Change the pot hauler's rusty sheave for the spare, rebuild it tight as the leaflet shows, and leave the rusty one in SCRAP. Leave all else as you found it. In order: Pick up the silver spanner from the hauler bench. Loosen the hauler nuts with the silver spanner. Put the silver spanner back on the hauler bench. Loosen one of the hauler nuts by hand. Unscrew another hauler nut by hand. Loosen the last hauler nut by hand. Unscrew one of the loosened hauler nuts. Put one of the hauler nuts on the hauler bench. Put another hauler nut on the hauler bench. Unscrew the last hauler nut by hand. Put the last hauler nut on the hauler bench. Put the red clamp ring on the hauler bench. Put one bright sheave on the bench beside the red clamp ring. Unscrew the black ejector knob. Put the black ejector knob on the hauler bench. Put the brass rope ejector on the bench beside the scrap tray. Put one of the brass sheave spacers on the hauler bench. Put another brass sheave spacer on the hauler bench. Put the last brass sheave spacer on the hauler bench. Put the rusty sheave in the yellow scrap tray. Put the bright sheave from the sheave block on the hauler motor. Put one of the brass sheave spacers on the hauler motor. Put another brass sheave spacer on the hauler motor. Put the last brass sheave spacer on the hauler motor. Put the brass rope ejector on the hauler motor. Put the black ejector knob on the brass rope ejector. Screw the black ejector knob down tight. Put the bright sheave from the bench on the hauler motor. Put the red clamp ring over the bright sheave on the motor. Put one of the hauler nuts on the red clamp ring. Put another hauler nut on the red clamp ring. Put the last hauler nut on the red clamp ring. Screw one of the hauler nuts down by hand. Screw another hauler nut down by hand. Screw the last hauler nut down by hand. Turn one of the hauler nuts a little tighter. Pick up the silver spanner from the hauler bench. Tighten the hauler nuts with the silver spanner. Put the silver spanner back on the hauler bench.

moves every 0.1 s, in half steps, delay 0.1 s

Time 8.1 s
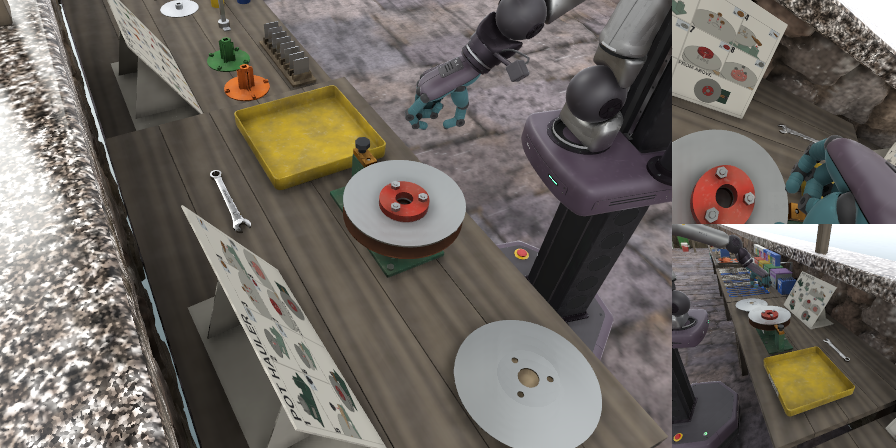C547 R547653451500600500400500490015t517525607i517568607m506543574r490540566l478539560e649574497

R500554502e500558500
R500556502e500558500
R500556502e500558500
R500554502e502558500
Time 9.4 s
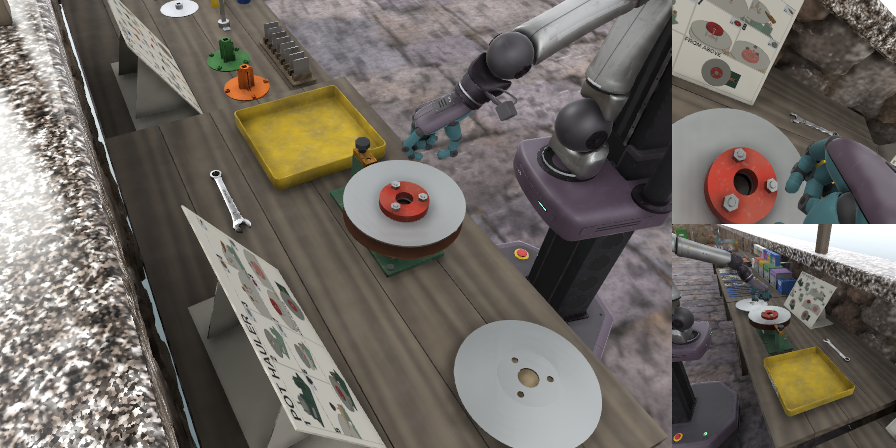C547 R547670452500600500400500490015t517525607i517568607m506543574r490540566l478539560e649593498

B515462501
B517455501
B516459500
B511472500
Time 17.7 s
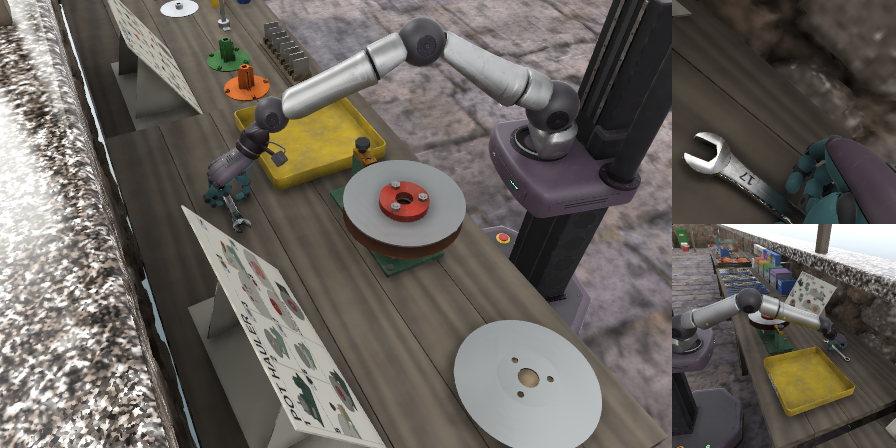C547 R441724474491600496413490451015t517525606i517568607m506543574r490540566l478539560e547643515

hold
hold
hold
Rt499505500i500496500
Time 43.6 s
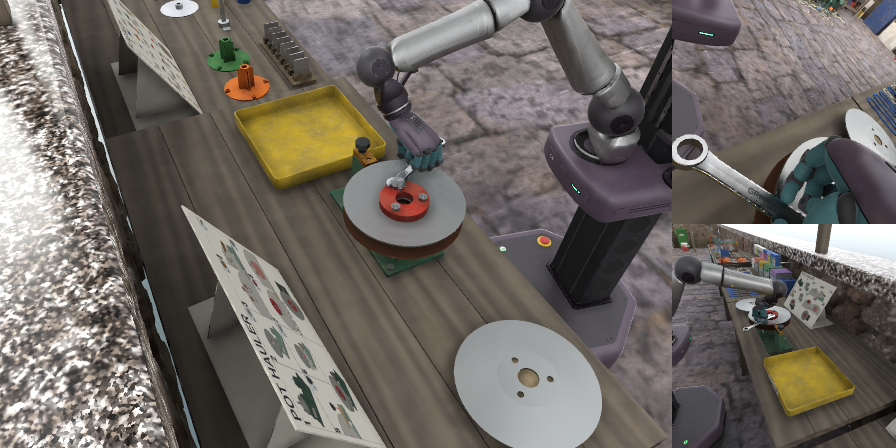C547 R546692471500600500581500442007t517528606i519557608m507544573r490540565l479539559e601617513

Rt500503499i501496498m500500497r500500497
Rm500500497r500500497l500500498
Rm500500497l500500498
Ri500495498m500500497r499501498
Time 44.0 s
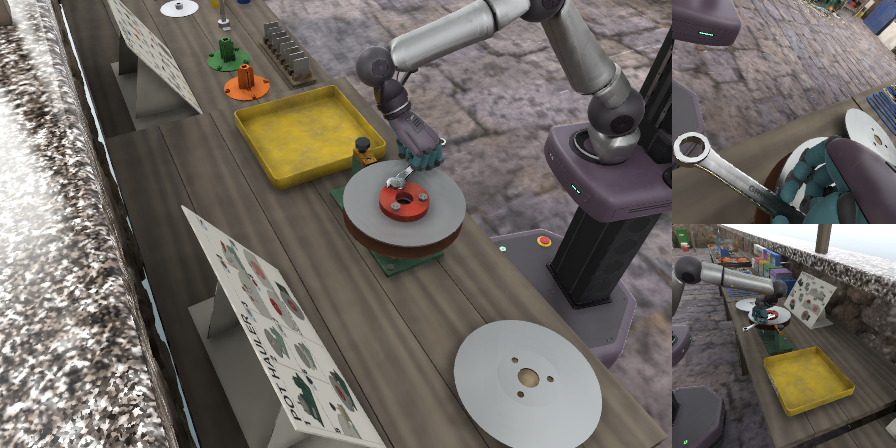C547 R546691471500600500581500442005t518530607i519558608m507544569r491540561l479539556e601617514

Rl500501498
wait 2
R504498499500504500500
R506496497500506500500
R508494497500508500500
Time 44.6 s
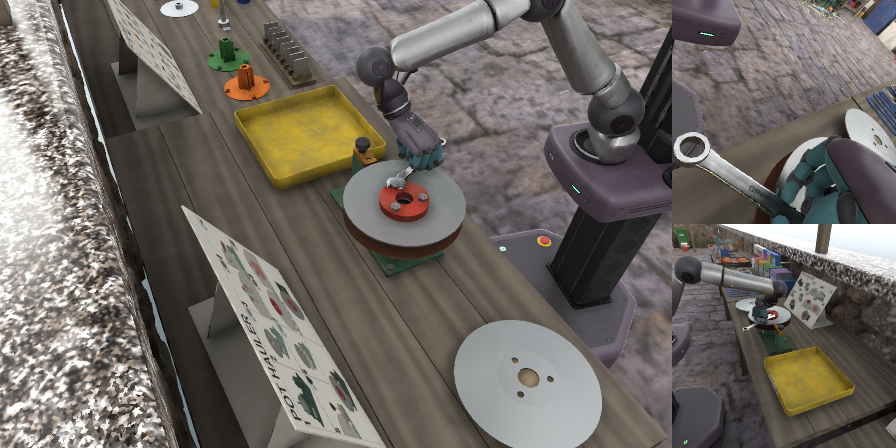C547 R546691471500600500581500441005t518530607i518558608m507544567r490541560l479540554e601617514

R508494501500508500500m500501499r500501499
R510494508t499500499i501496499
R511494516i501496498m500500501
R512492522r500500501l500500501
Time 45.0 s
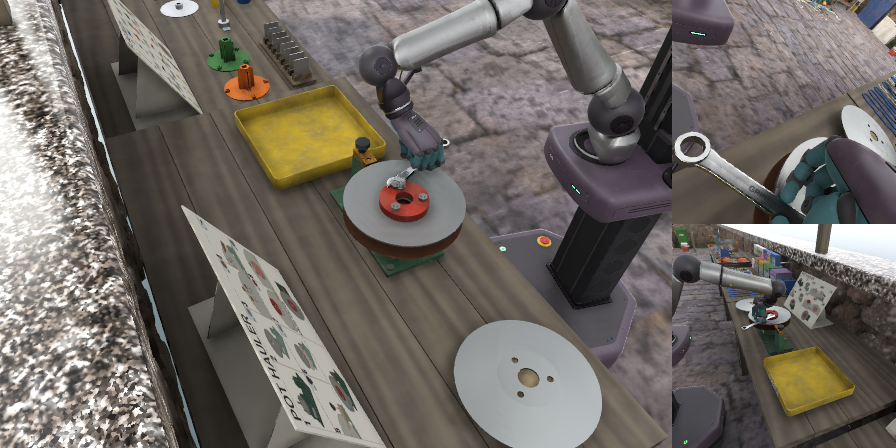C547 R547691470500600501579500438006t518530607i518558608m507545566r490542559l479540554e602616514

R512486524
R510464523
R508444513500504500500t500502498
R507438493500514500500t500503498m500500499r500500499l501500499
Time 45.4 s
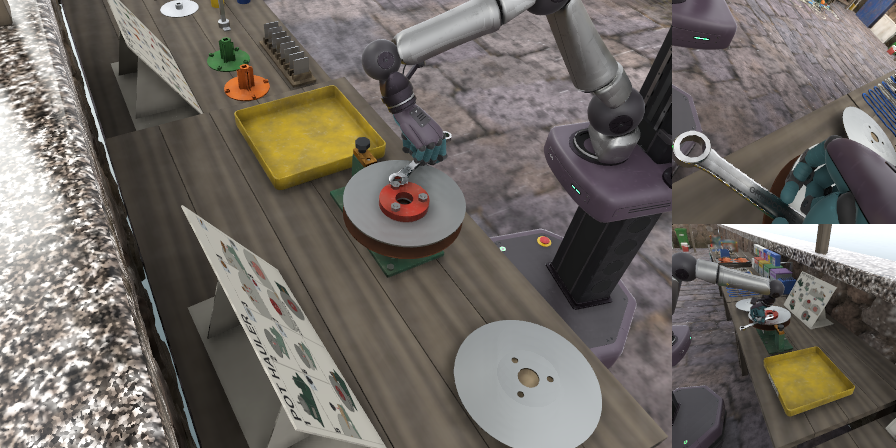C547 R549688474500600501578500438006t517529607i519557608m507544567r490542560l478540554e606613516

R505446473500528500500i501495497
R505464457500538500500t500504498m500500498r500501498
R505480446502546498500i501494497m500500499
R506490442502550498500
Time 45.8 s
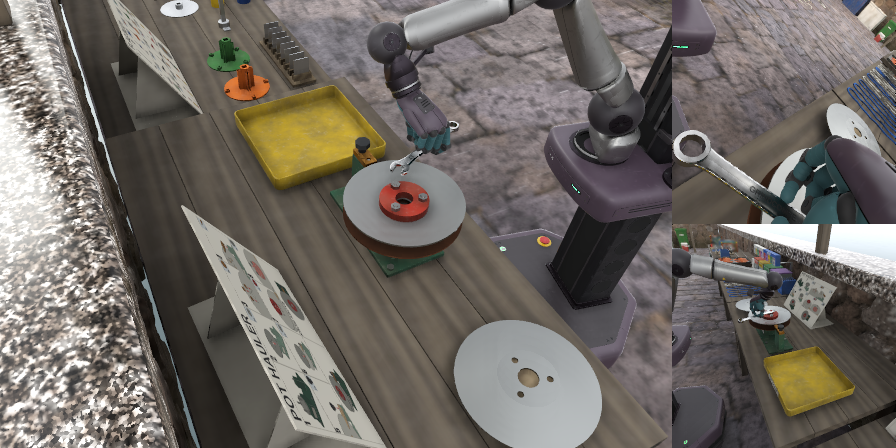C547 R549681471500600501571500429006t518530607i519557608m507544566r490542559l479540554e608611515

R506496440502550498500
R506498440500552500500m500500501r500500501
R504498440500552500500
R504498440500552500500
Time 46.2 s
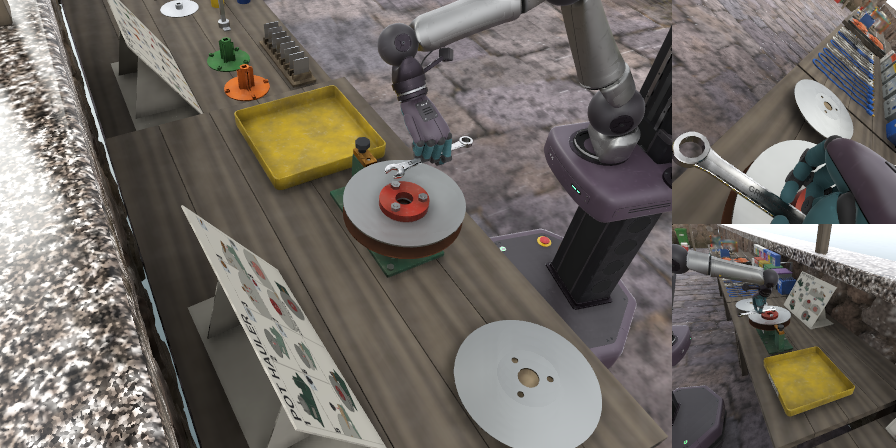C547 R550680462502600502550500413005t518530607i519558609m507544566r490542559l479540553e612608513

R504496440502550500500
R506498442502550498500
R506498442502550498500
R506498442500552500500
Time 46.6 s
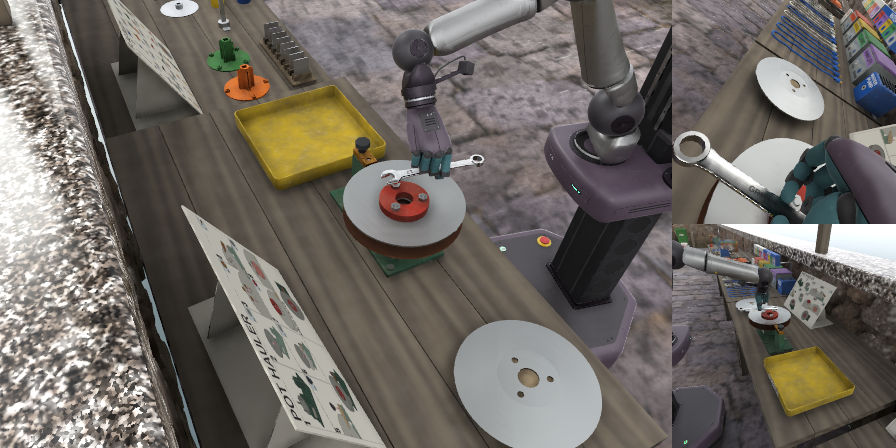C547 R550680451503600502521501402005t518530607i519558609m507544566r490542559l479540553e618604509

R506496440500552500500
R504496440500552500500
R504496440500552500500
R504498440502552500500
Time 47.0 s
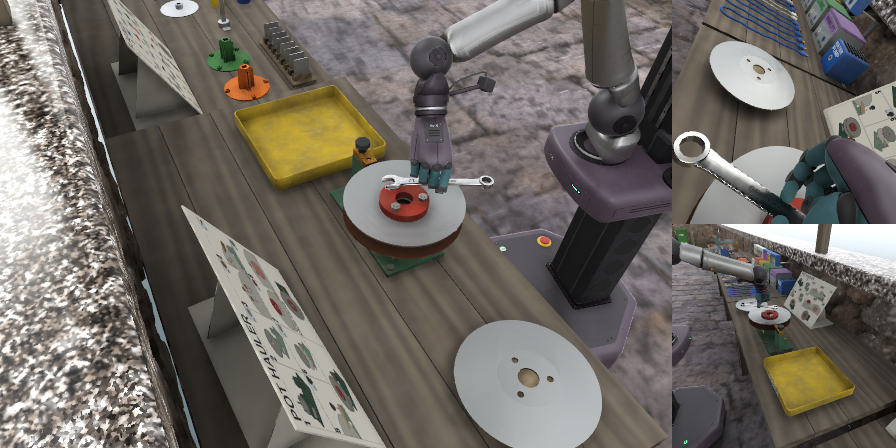C547 R551680442505600501493502400005t518530607i519558609m507544566r490542559l479540553e623602506

R506498442502550500500
R506498442502550500500
R506496442500550500500
R506498442502552498500
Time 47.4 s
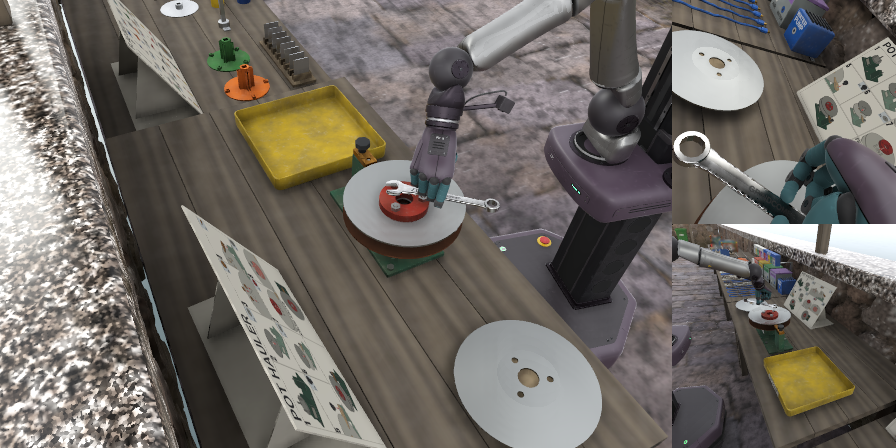C547 R551680434506600501470503405005t518530607i519558609m507544566r490542559l479540553e626600502

R504496442502552500500
R504496440502552500500
R504500442500550500500
R505514446500546500500
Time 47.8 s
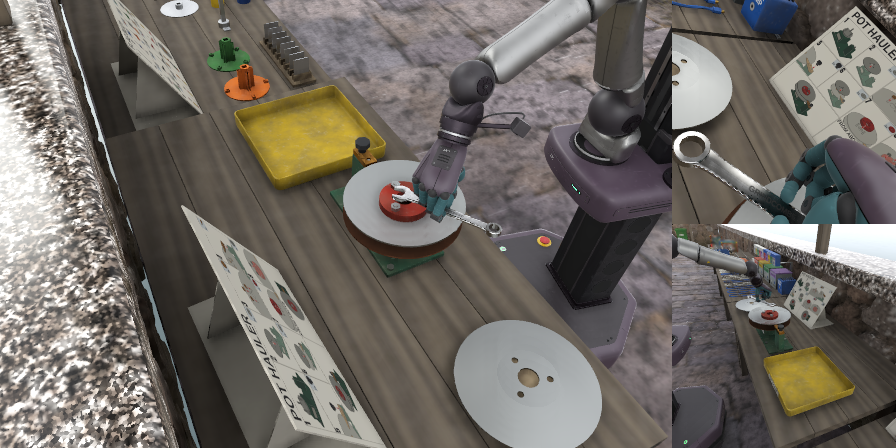C547 R551680424507600501445505417005t518530607i519558609m507544566r490542559l479540553e630599496

R505530457500538500500
R503544473500526500500
R502546487
R502534498
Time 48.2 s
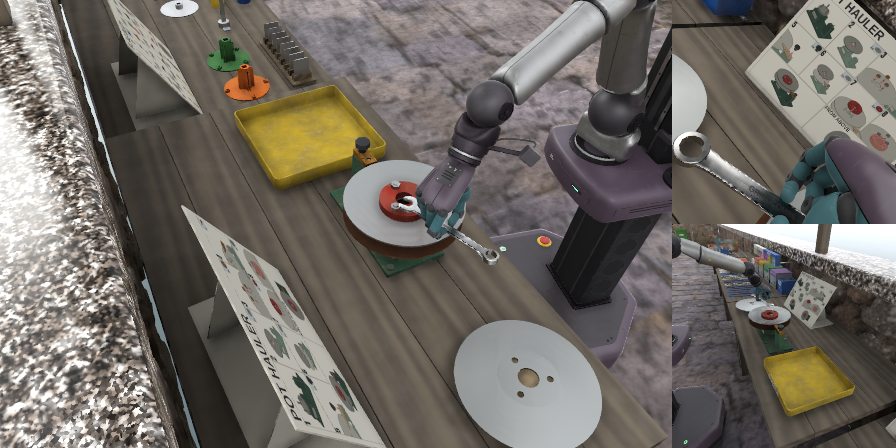C547 R552684417507600500428505430005t518530607i519558609m507544566r490542559l479540553e631600490

hold
hold
hold
hold
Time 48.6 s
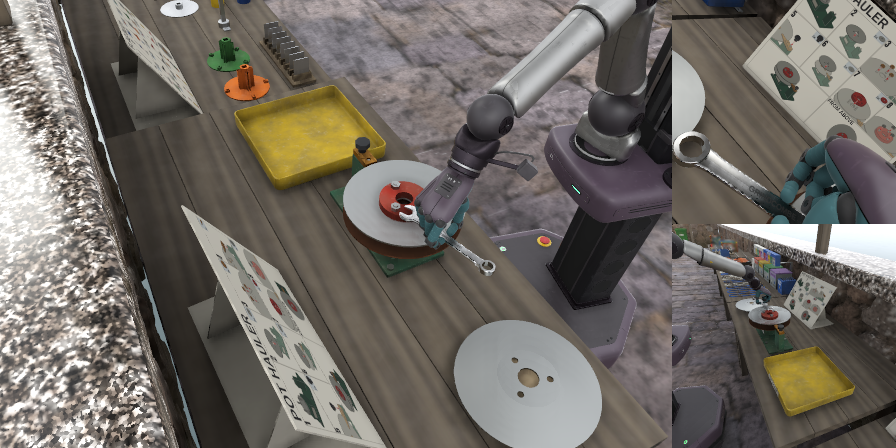C547 R552688416507600499427505432005t518530607i519558609m507544566r490542559l479540553e630601488

R500500502
R498504502503502504500
R497506505505502505500
R495506507
R492502510
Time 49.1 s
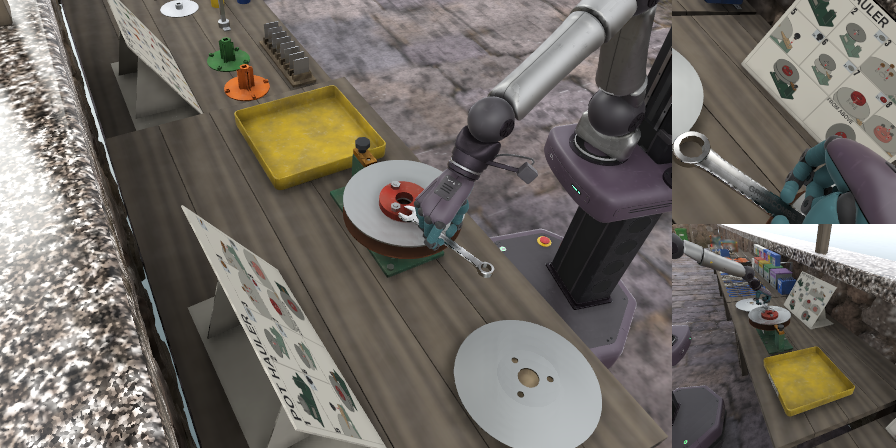C547 R551689416506600501426505433005t518530607i519558609m507544566r490542559l479540553e630601488

R490500512
R488498512500502500500
R490498512500504500500
R488498512
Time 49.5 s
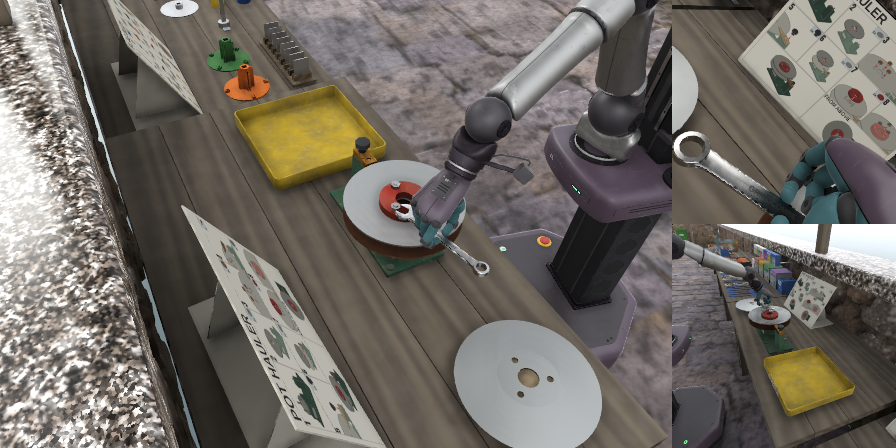C547 R550690417505600502426505433005t518530607i519558609m507544566r490542559l479540553e630601487

R488498512
R488498512500502500500
R488498512
R488498512
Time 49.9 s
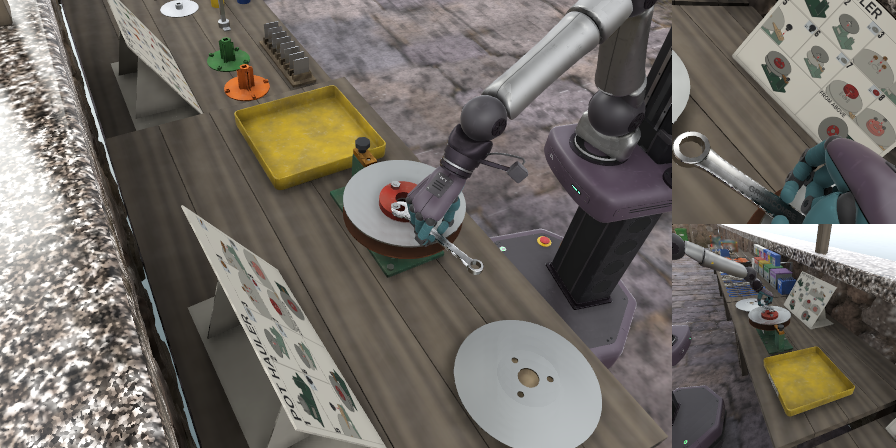C547 R548690419505600502425505434005t518530607i519558609m507544566r490542559l479540553e629601487

hold
hold
hold
R500496502t499502497i501494497
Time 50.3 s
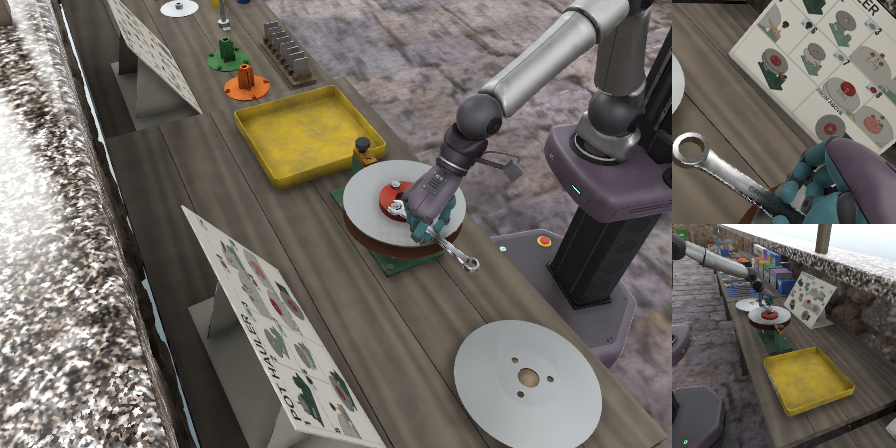C547 R546690420505600502424505435005t518530607i519558609m507544566r490542559l479540553e628602488

hold
hold
Rt499502499i501495498
Rt499501499i500498499
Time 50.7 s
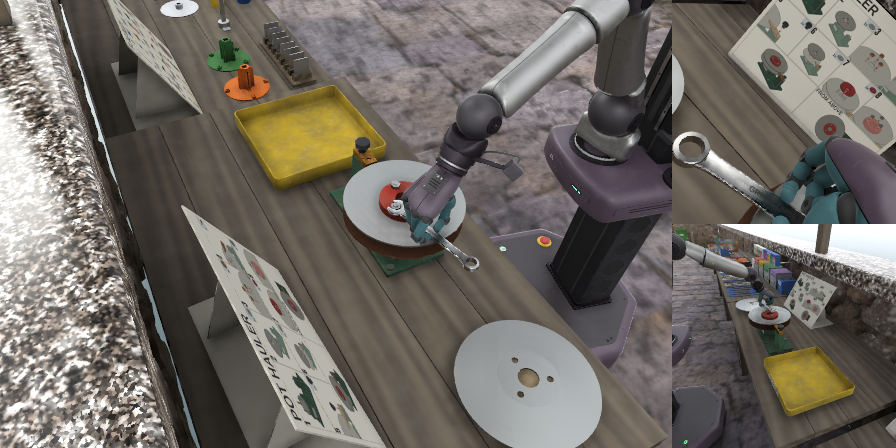C547 R546690420505600502424505435006t518530607i519558609m507544566r490542559l479540553e628602488

Rt500499500i500501500
Rt500497500i500503500
Rt500495500i500505500
Ri499510500m500500503r500500502l500500502
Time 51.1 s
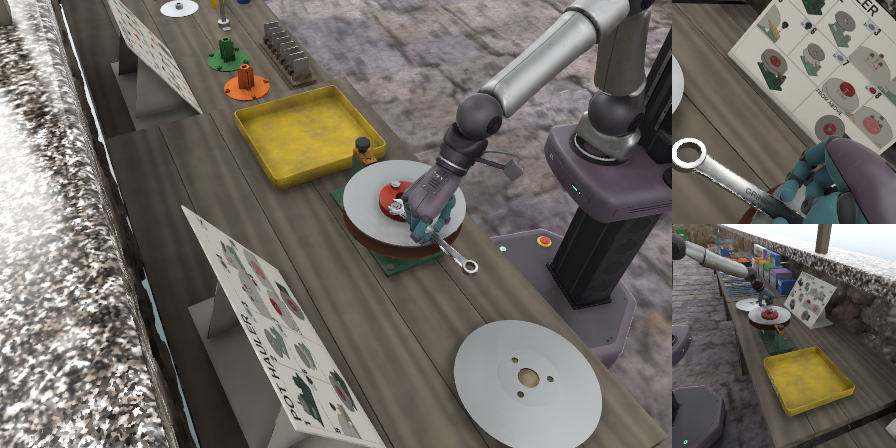C547 R546690420505600502424505435009t517528607i519560609m507544566r490542559l479540553e628602488

Rt500499499i499507499m500500505r500499504
Ri499504499m500500506r500499504
Rr500498503l500500502
R506500499497500507500m500500503r500499503
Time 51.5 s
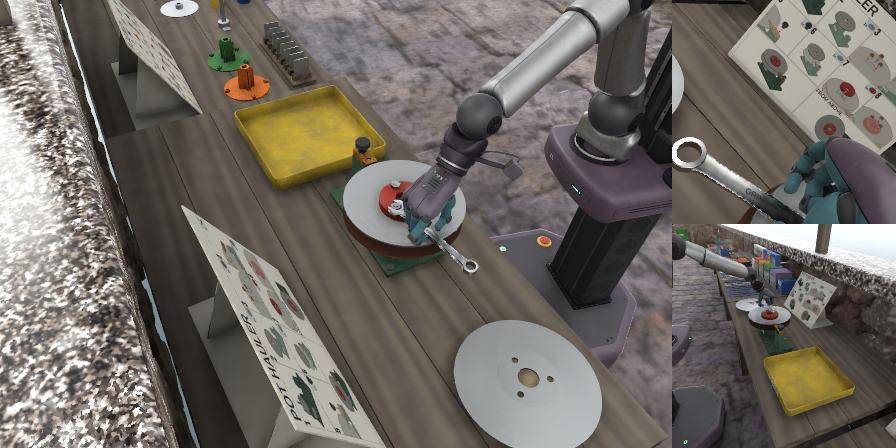C547 R546690420505600502424505435015t517526606i518567608m507544572r490541563l478540555e628602488

R511500494494500513500l500500502
R523500480493498515500l500500502
R537500465
R548498451495498507500l500499501
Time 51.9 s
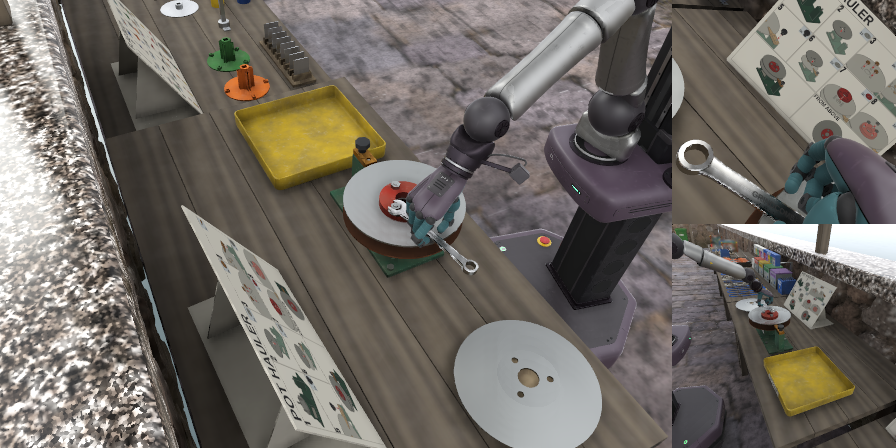C547 R548690418499600499425499434015t517526606i518568608m507544574r490540566l478540558e630601488

R555500442
R552506448
R544516460500498500500l501500501
R536518486500490500500
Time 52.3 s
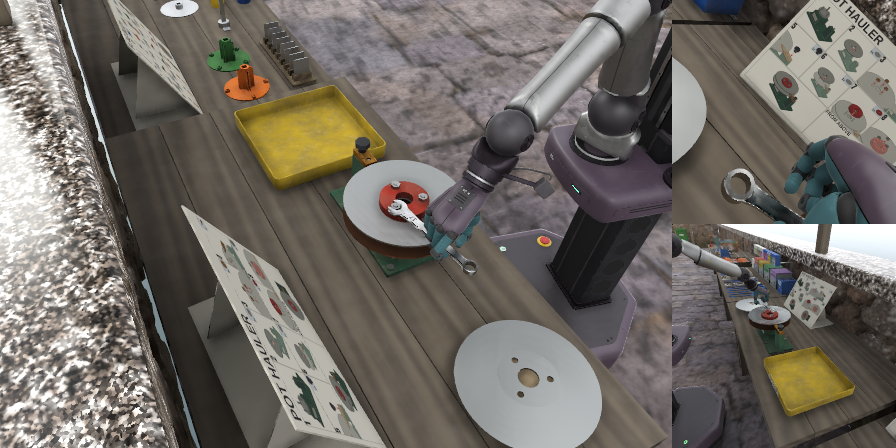C547 R556691409497600498425497434015t517526606i518568608m507544574r490540566l478539559e635600484

R534512506500480500500
R533504525498472500500
R535500539500466500500
R534498543500462500500
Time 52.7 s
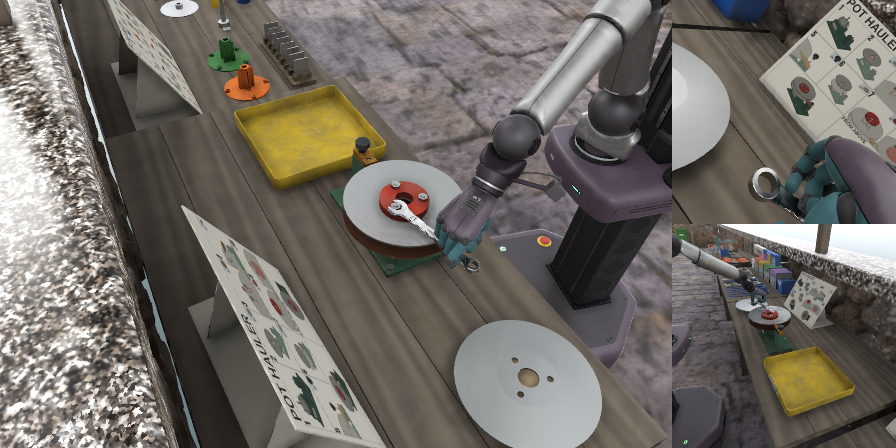C547 R560693410497600498432496427015t517526606i517568608m507544574r490540566l479540560e634600486

R534500547500460500500i500497499
R535502551500460500500i501492498
R534500555500460500500i501489497
R532502557500460498500i502488497e493496554
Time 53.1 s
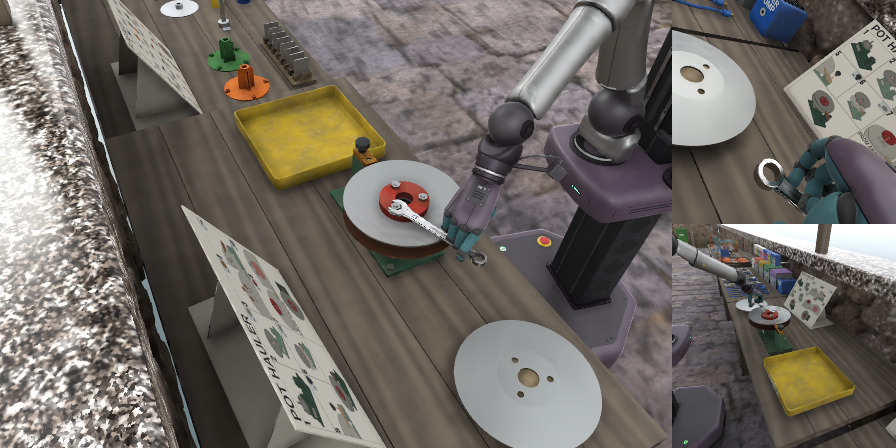C547 R565692416497600497448496415019t517526606i516576609m507544574r490540566l479540560e632598496

R528500558500458498500i502487496
R524500557500458498500i502488496
R520498555500458500500i501491497
R516498556498460500500
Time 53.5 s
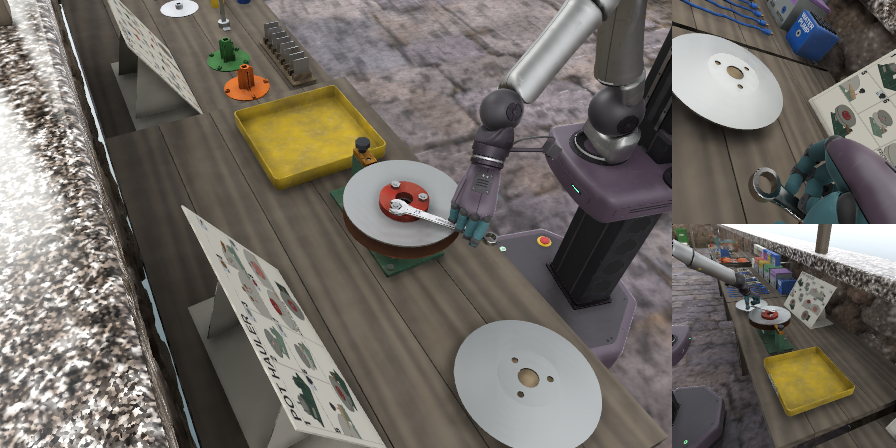C547 R569693424499600497468497405013t517526606i518564606m507544574r490540566l479540560e632598504

R511498555498460500500
R508498549498466498500i499503501
R505498542500470498500i499505502
R505498528500480500500i499506502
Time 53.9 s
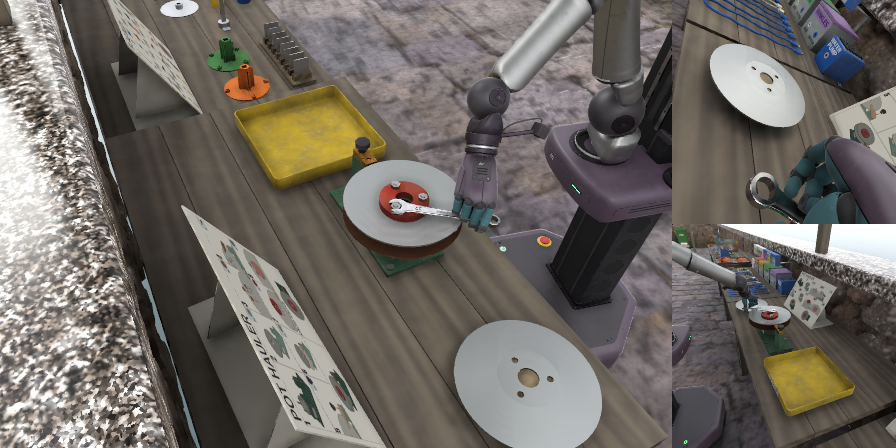C547 R571693433499600496489496401013t517526606i518564607m507544574r490540566l479540560e630598511

hold
R503498508i499502501
Ri500501501
hold
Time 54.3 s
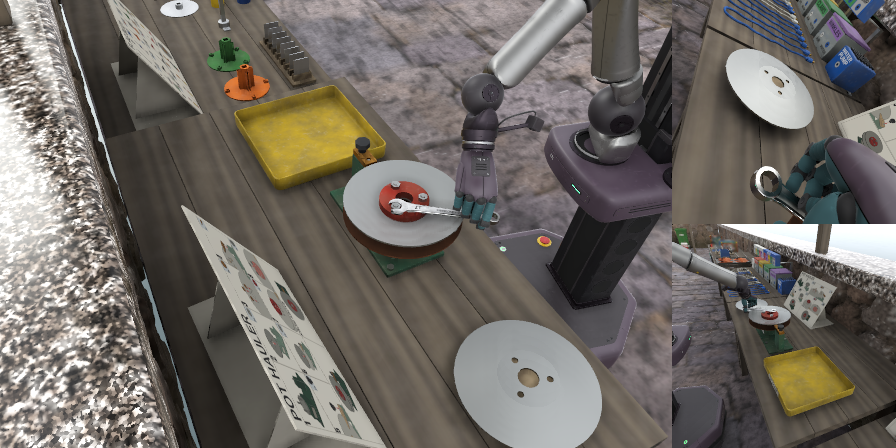C547 R571693434499600496494496400015t517526606i517568608m507544574r490540566l479540560e630599512

hold
R497490494496504499500
R488482490494508499500i500500499
R468480491494510499500i500499499
R445486497
R428494504
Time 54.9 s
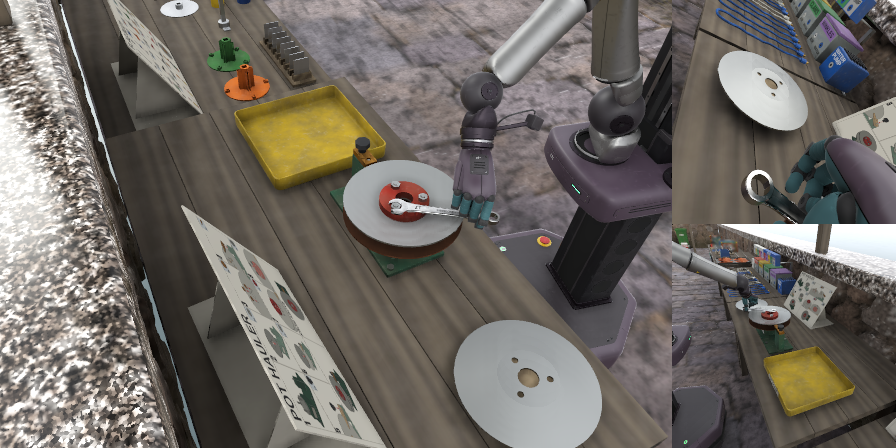C547 R569691433500600494491494401015t517526606i517568608m507544574r490540566l479540560e630599512

R422498507
R432504508
R448508507
R468508505
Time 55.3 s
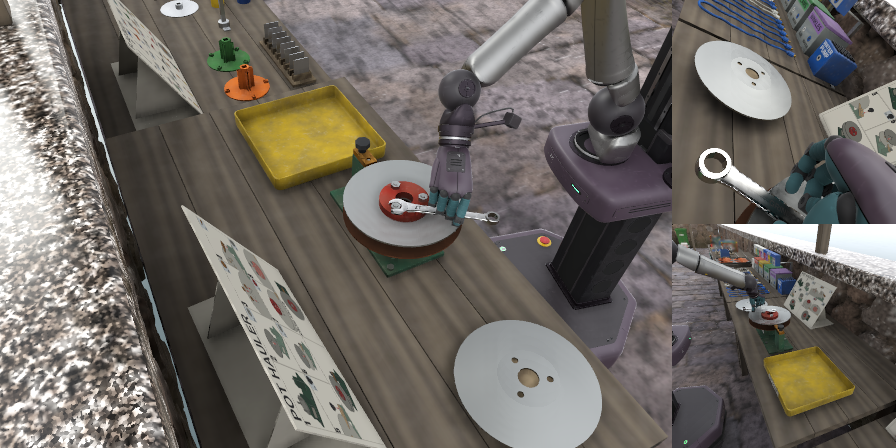C547 R558690434500600493490493401015t517526606i517568608m507544574r490540566l479540560e622602512

hold
R494502503
hold
hold
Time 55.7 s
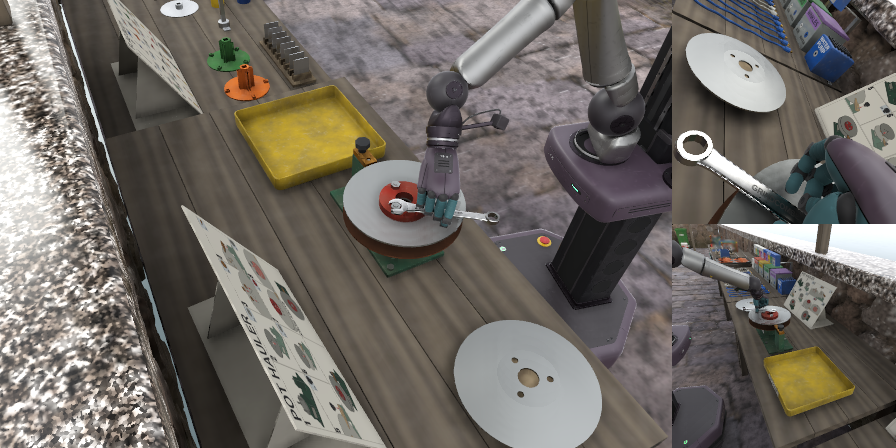C547 R554692434500600493490493401015t517526606i517568608m507544574r490540566l479540560e619604512

hold
Rt500505500i500495500
hold
Ri500495500
Rt500502500i500495500
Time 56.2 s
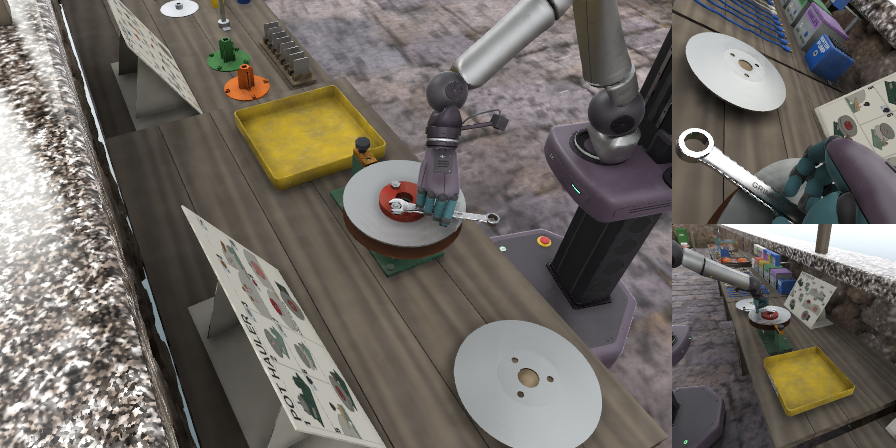C547 R554692434500600493490493401009t517530606i518564608m507544574r490540566l479540560e618604512

Ri500495500
Rt500497500i500499500
Rt500500499i500498498m500500499l500500499
Rt501503498i501497497m500500497r500500497l500500497
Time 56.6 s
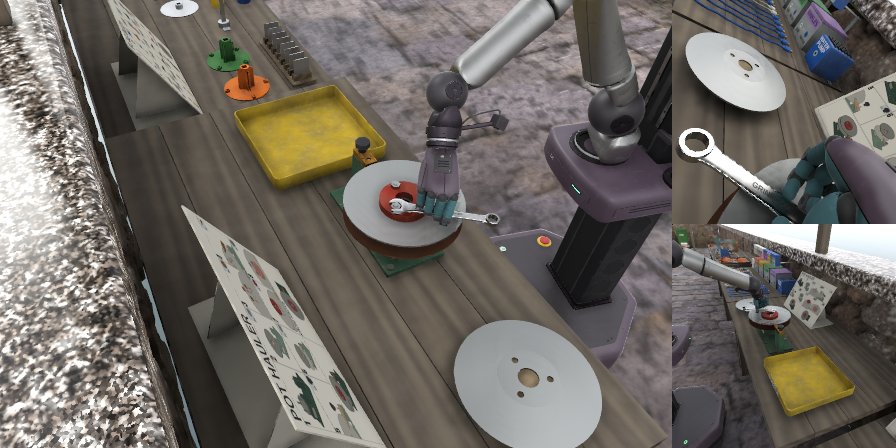C547 R554692434500600493490493401008t517529606i518561608m507544574r490540566l479540560e618604512

Rt501505498i501496497
Ri501495499m500500497r500500497l501500497
Rt500504499m500500497r500500497
Ri501494498m500500497l501501498
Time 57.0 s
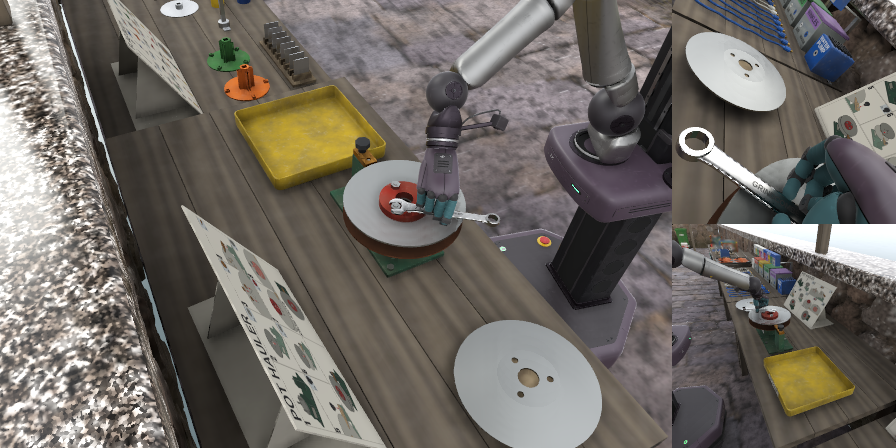C547 R554692434500600493490493401005t518532606i518560608m507544570r490540562l479540556e618604512

Rm500500497r500500497l500500498
Rm500500497l500500498
Rm500500497r500501497l500500498
hold
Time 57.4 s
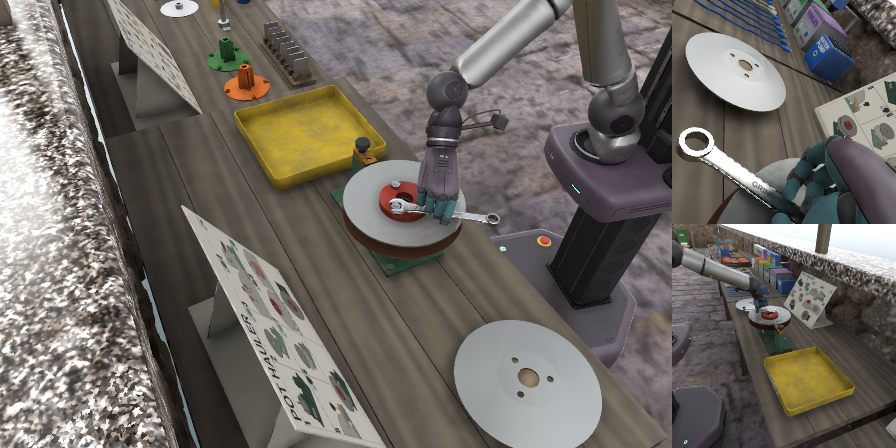C547 R554692434500600493490493401005t518532606i518560608m507544567r491540559l479540554e618604512

Rm500500497l500501498
Rr499501498
hold
R502498500
R502496500m500501499r500502499l500501499
R502492498500502500500
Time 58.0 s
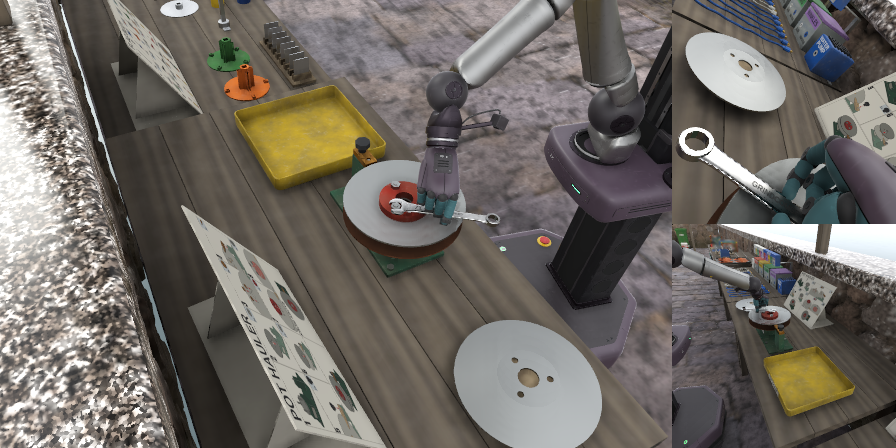C547 R554692434500600493490493401005t518532606i518560608m507544563r490542556l478541551e618604512

R508492499500504500500
R514492500
R521494503
R525492504
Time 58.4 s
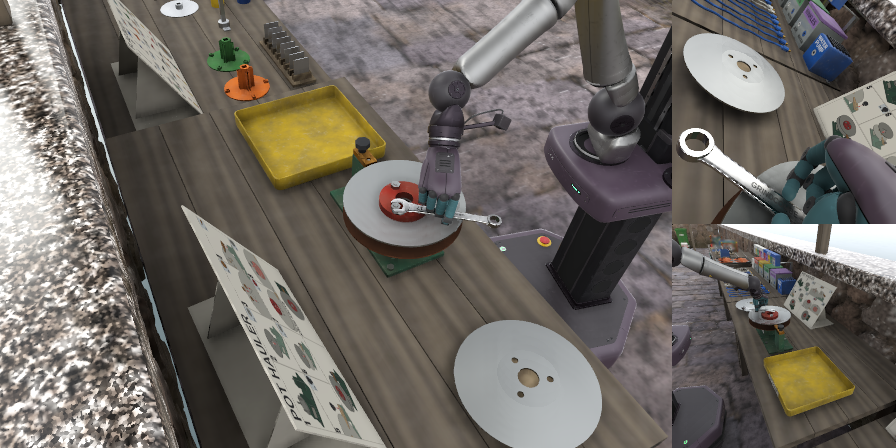C547 R555691434500600493488493401005t518532606i518560608m507545562r490543556l478542550e619603511

R525478506t499501499i500496498m500500501r500500501l500500501
R523462504500502500500
R514442500500508500500m500499503r500499502l501499502
R503434495498516500500
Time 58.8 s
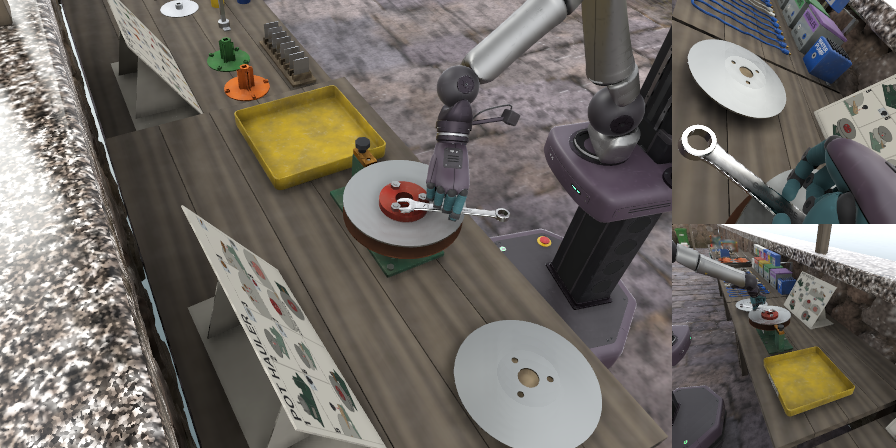C547 R558688434500600493487493401005t518532606i518560608m507545563r490543557l478542551e623601512

R492444491498530500500
R485466486498540500500t500503499i501494498m500500501r500500501l500499501
R483484485498548500500
R480494481498552500500
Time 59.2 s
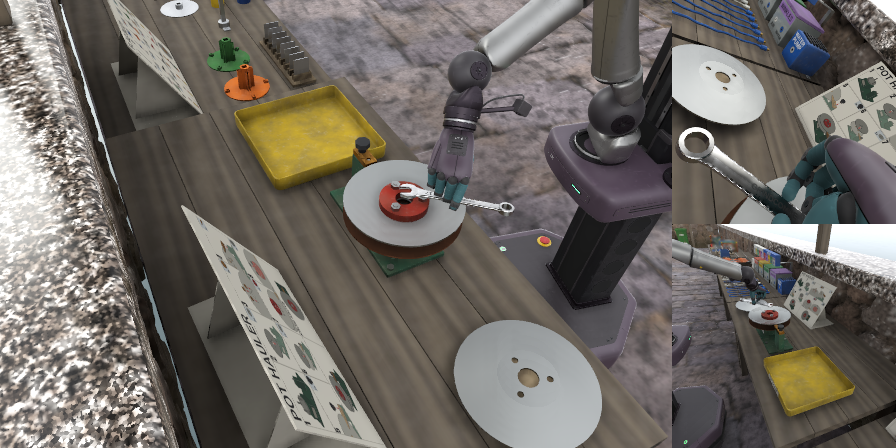C547 R557680432499600493472493404005t517532607i518559608m507544566r490542558l478541553e630599510

R479496483498554500500
R479496483498554500500
R479496483498552500500
R480496481498552500500
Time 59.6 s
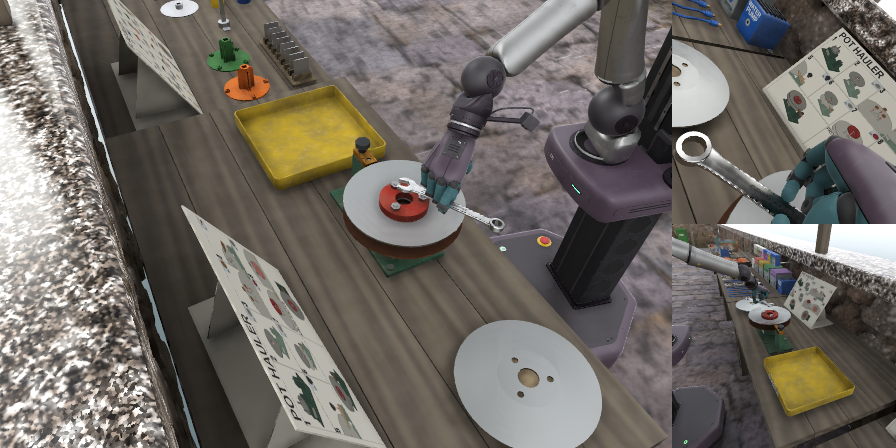C547 R553680429497600493444492418005t517532607i518559609m507544566r490542559l478540553e634597505

R480496481498552500500
R480496481498554500500
R479496481498554502500
R479496481498554502500
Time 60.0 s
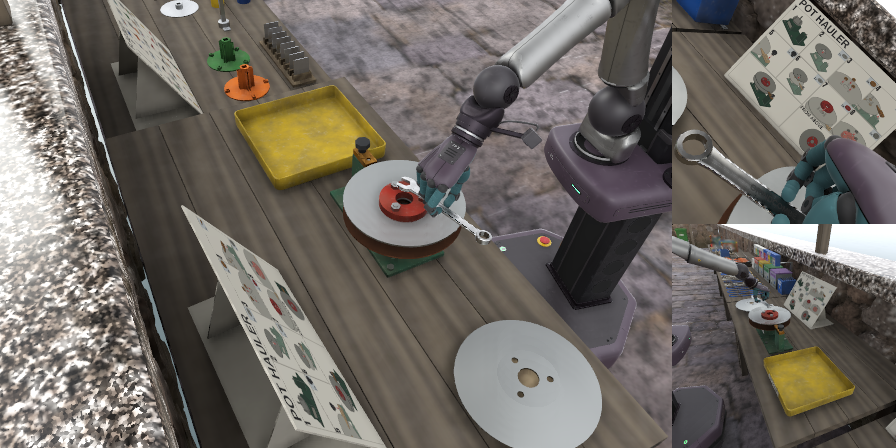C547 R550680426495600493425492434005t517532607i518559609m507544566r490542559l478540553e637596500

R479496481498554502500
R480496481498554500500
R479496481498554500500
R479496481498554500500
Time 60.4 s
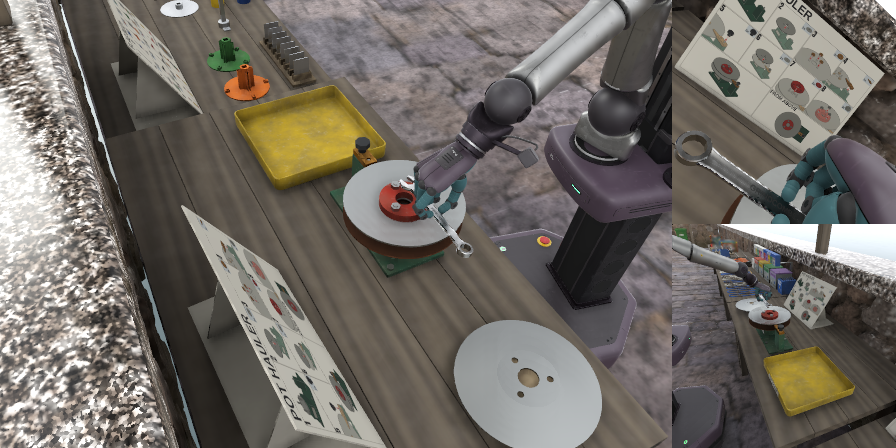C547 R546680423493600494408492461005t517532607i518559609m507544566r490542559l478540553e640597489

R479496483498554500500
R479496483498554500500
R481496483498554500500
R480498481498554500500
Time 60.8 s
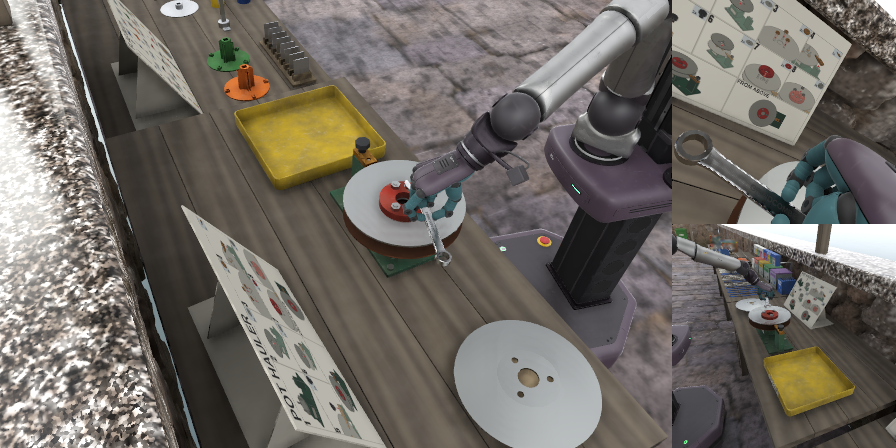C547 R543680420492600495402492485005t517532607i518559609m507544566r490542559l478540553e641599481

R480498481498554502500
R480500481498552502500
R481516485498546502500
R485534486498538500500
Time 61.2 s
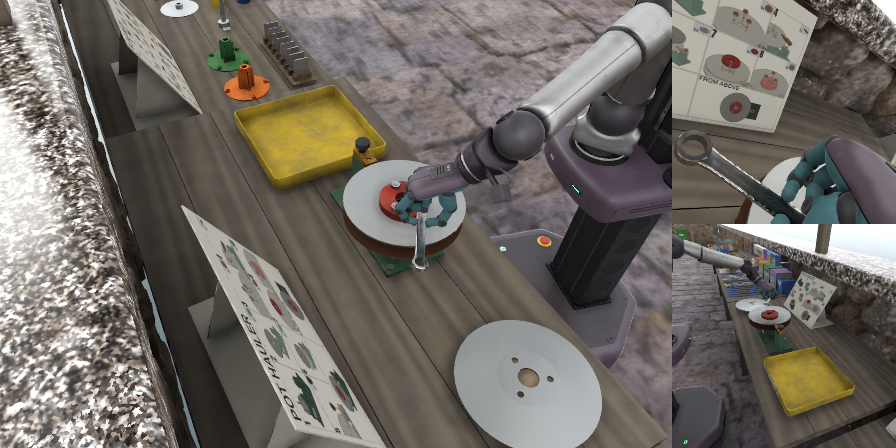C547 R539680417490600497402491516005t517532607i518559609m507544566r490542559l478540553e640605468

R491548493500526500500
R495550497
R498536500500506500500
hold
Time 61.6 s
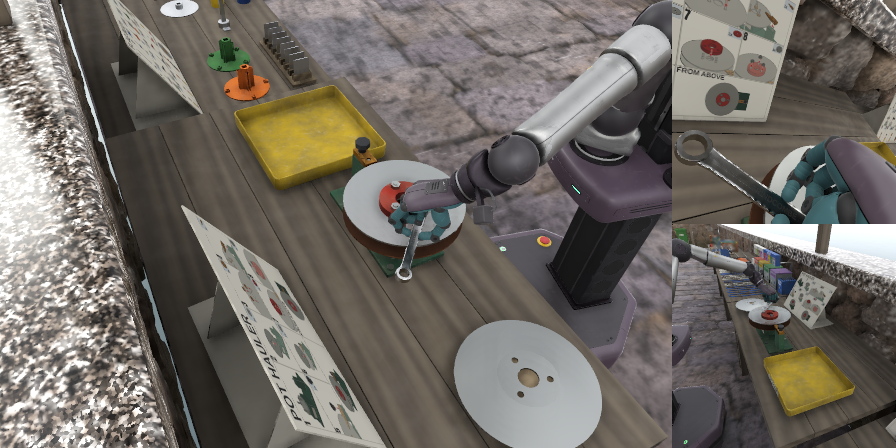C547 R538687416490600498404491527005t517532607i518559609m507544566r490542559l478540553e638609463

hold
hold
hold
R502498502499500496500
R500498502498502490500
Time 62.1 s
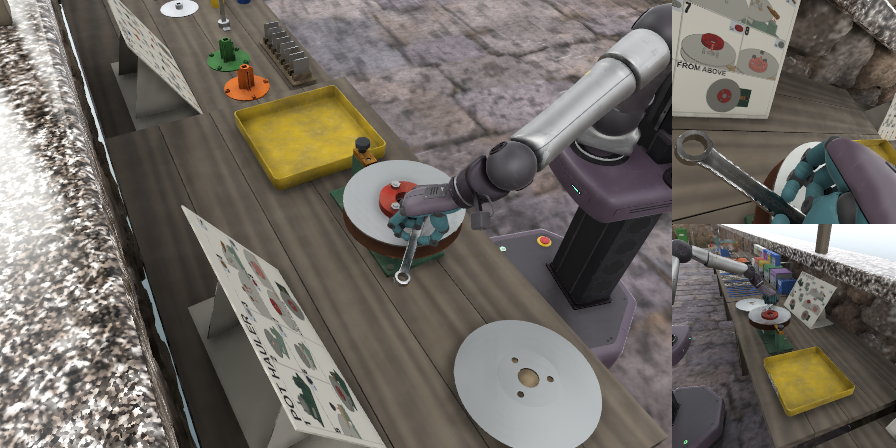C547 R538689416490600498404491527005t517532607i518559609m507544566r490542559l478540553e638610462

R501496504498502486500
R499496504497502482500
R499496504497502482500
R500498502497502484500
